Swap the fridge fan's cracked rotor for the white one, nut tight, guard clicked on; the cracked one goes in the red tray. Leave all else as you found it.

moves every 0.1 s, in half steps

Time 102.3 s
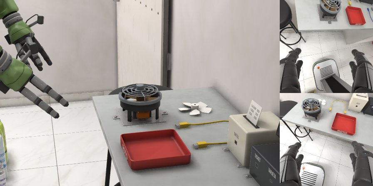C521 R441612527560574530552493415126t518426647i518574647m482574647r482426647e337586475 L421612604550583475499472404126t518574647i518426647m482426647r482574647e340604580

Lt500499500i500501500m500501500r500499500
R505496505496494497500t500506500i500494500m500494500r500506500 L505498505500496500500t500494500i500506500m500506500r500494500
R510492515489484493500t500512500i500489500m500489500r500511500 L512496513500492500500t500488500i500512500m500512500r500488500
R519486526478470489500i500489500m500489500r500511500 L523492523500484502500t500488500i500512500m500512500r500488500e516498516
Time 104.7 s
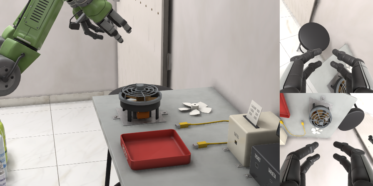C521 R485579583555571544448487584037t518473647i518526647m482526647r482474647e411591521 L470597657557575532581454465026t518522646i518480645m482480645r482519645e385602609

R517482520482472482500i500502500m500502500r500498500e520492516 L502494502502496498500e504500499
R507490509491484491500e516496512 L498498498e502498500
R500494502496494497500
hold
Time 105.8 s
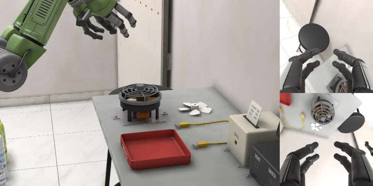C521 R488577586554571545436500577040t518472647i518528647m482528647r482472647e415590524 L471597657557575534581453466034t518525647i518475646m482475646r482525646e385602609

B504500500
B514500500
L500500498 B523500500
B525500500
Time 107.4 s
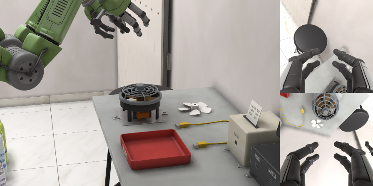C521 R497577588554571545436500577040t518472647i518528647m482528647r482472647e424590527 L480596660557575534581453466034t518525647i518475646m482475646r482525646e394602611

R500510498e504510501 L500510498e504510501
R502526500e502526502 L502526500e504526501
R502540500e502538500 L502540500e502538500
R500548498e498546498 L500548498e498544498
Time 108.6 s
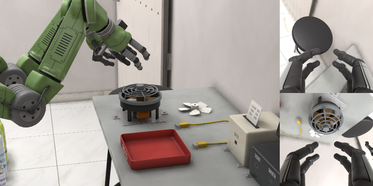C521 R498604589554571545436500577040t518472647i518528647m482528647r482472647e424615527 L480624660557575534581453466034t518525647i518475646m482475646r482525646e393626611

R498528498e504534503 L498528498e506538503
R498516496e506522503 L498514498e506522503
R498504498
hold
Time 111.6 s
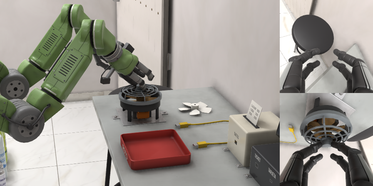C521 R503621592554571545436500577020t518483648i518519647m482516647r482484647e422625525 L480627660557575534581453466034t518525647i518475646m482475646r482525646e394631611

Rt500510495i500486494m500487494r500514494
Rt500522488i500469483m500472484r500529484
Rt500532481i500456471m500459473r500541472
Rm500469479r500531479
R498494498t500531482i500456472
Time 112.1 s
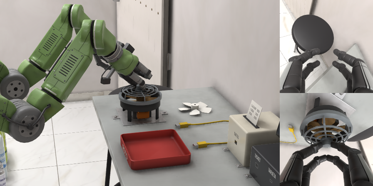C521 R503621592554571545436500577016t518485646i518517645m482505641r482495641e422625525 L480627660557575534581453466034t518525647i518475646m482475646r482525646e394631611

R498490498m500471481
R498488498
R498484498
R498488496
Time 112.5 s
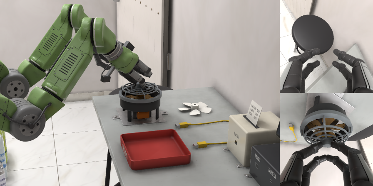C521 R503619592554571545436500577016t518485646i518517646m482505641r482495641e423624526 L480627660557575534581453466034t518525647i518475646m482475646r482525646e394631611

R498492498
R500490498
R500486498
R500476500
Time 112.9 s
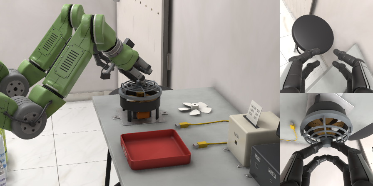C521 R503617592554571545436500577016t518485646i518517646m482505641r482495641e424623527 L480627660557575534581453466034t518525647i518475646m482475646r482525646e394631611

R503460508500502500500
R516460528500508500500
R532480558500516500500
R544502579500522500500
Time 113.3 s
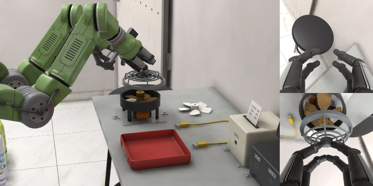C521 R507611599557571542441500581016t518485646i518517646m482505641r482495641e429617534 L480626660557575534581453466034t518525647i518475646m482475646r482525646e394631611

R550514588500524498500
R552518590500524498500
R550518590502524498500
R547526585502522498500
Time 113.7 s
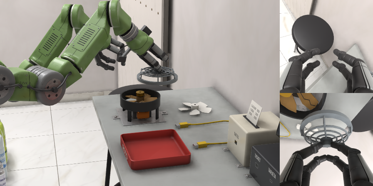C521 R519615619563572530456500590016t518485646i518517646m482505641r482495641e435607548 L480627660557575534582453466034t518525647i518475646m482475646r482525646e394631611

R542542577502520498500
R531560554502514498500
R513574525502506498500
R502574504502502498500
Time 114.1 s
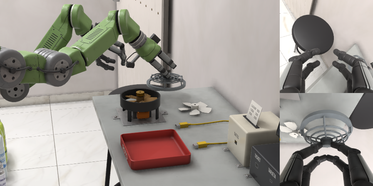C521 R526625631566572523466501594016t518485646i518517646m482505641r482495641e438599557 L480627660557575534581453466034t518525647i518475646m482475646r482525646e394632611

R498558496
R496538497
R498524498
R498514498
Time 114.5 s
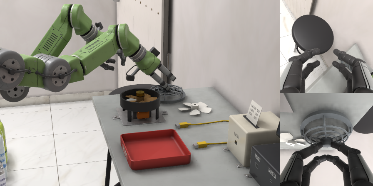C521 R526636631567571523467500594016t518485646i518517646m482505641r482495641e437602556 L480627660557575534581453466034t518525647i518475646m482475646r482525646e394631611

hold
hold
hold
hold
R498498498500502500500t500524488i500465481m500477486r500523486
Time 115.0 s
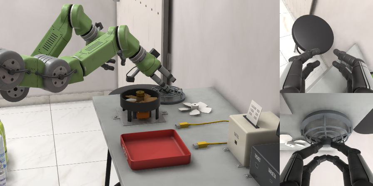C521 R526637631567571524466500594016t518485646i518517646m482505641r482495641e437603556 L480627660557575534581453466034t518525647i518475646m482475646r482525646e394631611

Rt500508497i500487496m500492496r500509496
R500498498500502500500t500499500i500500501m500500501r500500501
R499498496500504500500t500499500i500501500m500501500r500499500
Rt500499500i500502500m500501500r500499500
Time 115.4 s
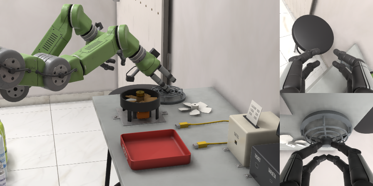C521 R526637631567571522469500595021t518482646i518519646m482507642r482493643e437602556 L480627660557575534581453466034t518525647i518475646m482475646r482525646e394631611

R498494498500502500500t500499499i500502499m500501499r500498499
R498480498t500495500i500505500m500508501r500492501
R499464492t500490500i500508500m500514503r500486503
R502454469t500493501i500506501m500515504r500485504
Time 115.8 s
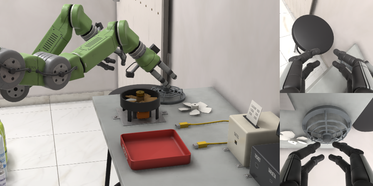C521 R526634630567571521469500595030t518478646i518523646m482513643r482487643e437601557 L480627660557575534581453466034t518525647i518475646m482475646r482525646e394631611

R505454443i500503500m500512503r500488503 L499498494
R509466416m500508501 L502496486502506504500
R513480397500498502500m500505501r500496501 L505494475503512510500
R512488392 L509492463506518517500
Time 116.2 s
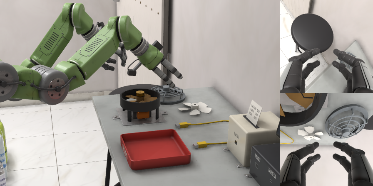C521 R528626612567571523468500595036t518474647i518526646m482526646r482475646e436608547 L481626657555577532581458460034t518525647i518475646m482475646r482525646e395631611

R512488390e501542443 L512492450509522521500
R514488389498498500500r500499500 L514492440509528525500
R514488391498498502500 L516492433508532529500
R512488392500498502500 L517490431508534529500
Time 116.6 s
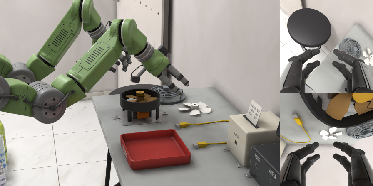C521 R531624589566572524467500594036t518474647i518526646m482526646r482474647e436616535 L484625643546585526577477441034t518525647i518475646m482475646r482525646e402626609

R512488390 L517490431508536527500
R512488390498498502500 L517490431506536528500
R512488394 L517490431504536528500
R510490404e505504475 L517490431503538526500e522442481
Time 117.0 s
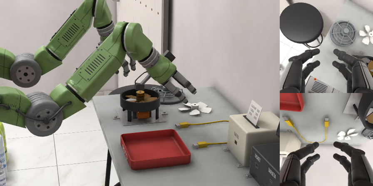C521 R534621566565572524465500594036t518474647i518526646m482526646r482474647e436619523 L488624628533592519561495421034t518525647i518475646m482475646r482525646e408616605

R508492420500498500500 L517490431501540524500
R506492441500498500500 L515492431499540524500
R503496459 L515492431499538522500
R501494480 L516492433497540523500
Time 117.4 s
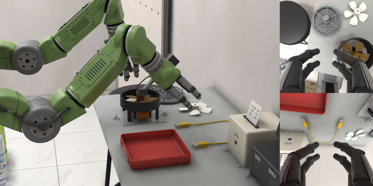C521 R535620554564572525464500593036t518474647i518526646m482526646r482474647e436620517 L492622613520597512535504406034t518525647i518475646m482475646r482525646e413604601

L516492433497540521500
L516490433495540521500
L516490435492540519500
L515492442492536515500
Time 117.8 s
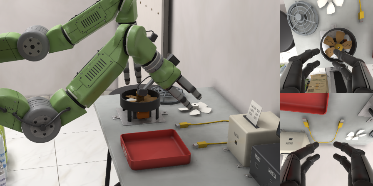C521 R535620554564573525465500593036t518474647i518526646m482526646r482474647e436620517 L495621599507600504505503400034t518525647i518475646m482475646r482525646e420592596

L510494450494530513500
L505494463495522511500
L503496475497514506500
L500498488
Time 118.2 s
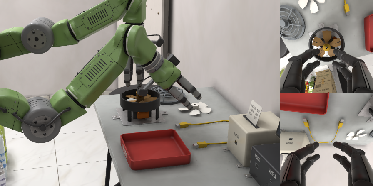C521 R535620554564573525465500594036t518474647i518526646m482526646r482474647e436620517 L497620591500600500490500401034t518525647i518475646m482475646r482525646e424585594

hold
hold
hold
hold
L498498502
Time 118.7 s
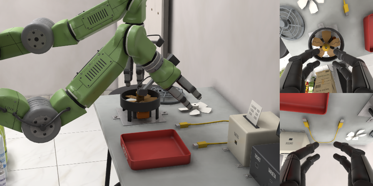C521 R535620554564573525465500594036t518474647i518526646m482526646r482474647e436620517 L497620591500600500490500401034t518525647i518475646m482475646r482525646e425585594

L499498504
R496498502
hold
R498498500
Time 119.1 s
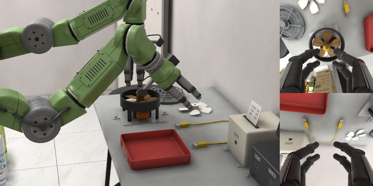C521 R535620554564573525465500593036t518474647i518526646m482526646r482474647e436620517 L497620592500600500490500401034t518525647i518475646m482475646r482525646e425585594

hold
L496508499
L496524499500502500500
L496534501e498520500
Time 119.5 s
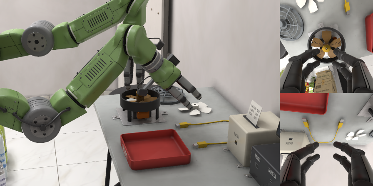C521 R535620554564573525465500594036t518474647i518526646m482526646r482474647e436620517 L497624591500600500489500401034t518525647i518475646m482475646r482525646e424587594

L496536501e496518501
L496532501e496516501
L496524501e498512500
L498512500e500504502
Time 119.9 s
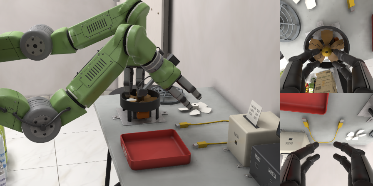C521 R535620554564573525465500594036t518474647i518526646m482526646r482474647e436620517 L497630591500600500489500401034t518525647i518475646m482475646r482525646e423590594

L498504500
hold
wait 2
Lt500494500i500505500m500505500r500495500
Lt500489500i500511500m500511500r500489500
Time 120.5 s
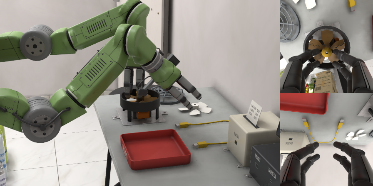C521 R535620554564573525465500594036t518474647i518526646m482526646r482474647e436620517 L497630592500600500489500401033t518524647i518476647m482476647r482524647e423590594

Lt500488500i500512500m500512500r500488500
Lt500496498i500506498m500506498r500494498
Lt500487493i500519491m500517491r500483491
Lt500475486i500535479m500530481r500470481
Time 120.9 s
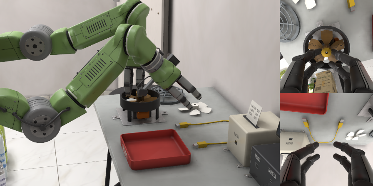C521 R535620554564573525465500594036t518474647i518526646m482526646r482474647e436620517 L497630591500600500489500401020t518518646i518482646m482488644r482512644e423590594

Lt500469482i500542472m500536476r500464476
Li500541474m500527482r500473482
L496496499500494500500t500468482i500542473m500528481r500472481
Re502502500 L496496499500484500500t500469483m500528482r500472482e500492500
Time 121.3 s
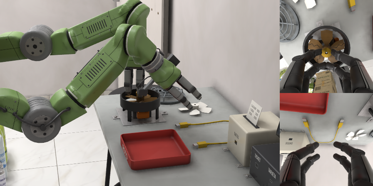C521 R535620554564573525465500594036t518474647i518526646m482526646r482474647e436620517 L497631591500600500491500400017t518516645i518483645m482495640r482505640e423591594

L498496496500476500500
R496498501e502502502 L498496496500468498500e500492498
Re504500501 L497496494500458498500e500490498
L497496492500444500500
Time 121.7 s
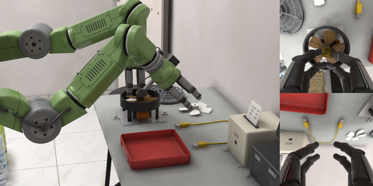C521 R535620554564573525465500594036t518474647i518526646m482526646r482474647e437621517 L497631590500600500514500401017t518516645i518483645m482495641r482505641e422589593

L501496490500426500500
L502496488500406500500e511504494
L506496487500392498500e511500494
L509496489500388498500e515496494
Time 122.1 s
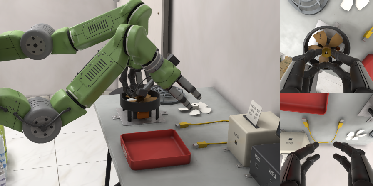C521 R535620554564573525465500594036t518474647i518526646m482526646r482474647e437621517 L498631588499600500565500424017t518516645i518483645m482495641r482505641e424589592

L511496493500388500500e516498496
Re502494500 L513496494500388500500e522500497
L514496498500388500500e518498500
L514496502500390498500
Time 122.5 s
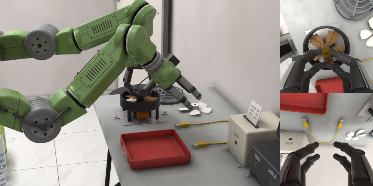C521 R535620554564573525465500594036t518474647i518526646m482526646r482474647e436620517 L502631587499600500600501508017t518516645i518483645m482495641r482505641e427589592

L513496506502390500500e518502502
L511496509500388500500e517498504
Re504500501 L509496511500388500500e515498506
Re502496502 L508496513500390500500e513500506
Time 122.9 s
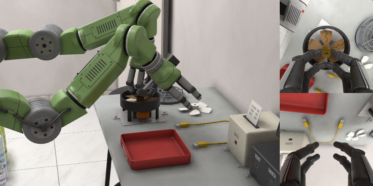C521 R535620554564573525465500594036t518474647i518526646m482526646r482474647e437621517 L505631588499600500561501579017t518516645i518483645m482495641r482505641e431589592

L504496516502390500500e507498507
L500496516502390500500e503498508
L498496516500388500500e501498508
L494496517500388500500e499500508
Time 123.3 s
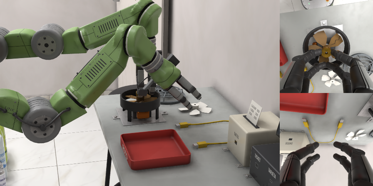C521 R535620554564573525465500594036t518474647i518526646m482526646r482474647e436621517 L505631592500600500482500598017t518516645i518483645m482495641r482505641e431589594

L490496515500388500500e497502508
L488496514500388500500e495502507
Re502500500 L485496512500390500500e491496505
L483496508500390500500e490496503
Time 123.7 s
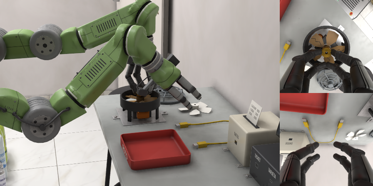C521 R535620554564573525465500594036t518474647i518526646m482526646r482474647e436620517 L503630595500600500415500553017t518516645i518483645m482495641r482505641e429590595

Re502500500 L483496506500388500500e488496504
Re502502502 L482496502500388500500e488496502
L482496500500402500500e492500499
L486496498500424500500e496506501
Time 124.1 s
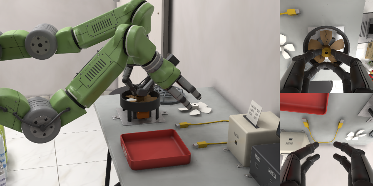C521 R535620554564573525465500594036t518474647i518526646m482526646r482474647e436621517 L500630595500600500403500476017t518516645i518483645m482495641r482505641e426590595

L492496499500450500500e500504500
L494496501500478500500
hold
hold
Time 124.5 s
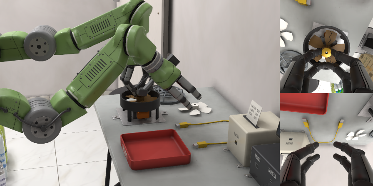C521 R535620554564573525465500594036t518474647i518526646m482526646r482474647e437621517 L499630595500600500411500454017t518516645i518483645m482495641r482505641e425591595

Lt500476488i499534481m500522486r500478486
L498496502498504500500t500491497i500513496m500508496r500492496
Lt500501500i500500501m500500501r500500501
L498496502500508500500t500501500i500499500m500499500r500501500
